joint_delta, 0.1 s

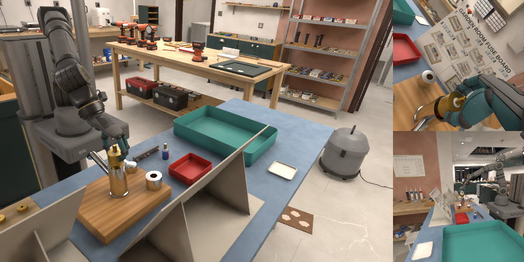R joints 28 6 6 109 29 36 -51, 492 -108 176, -1 -2 -100, 99 16 -1, 32, tips 13 18 104, 21 63 105, 6 62 106. Torso joints 549. Base. Camera 991 -430 560, -51 72 -47, 79 61 6

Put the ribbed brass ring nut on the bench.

R578607537363583731148485t502529490i497483496m499481493 B500500500
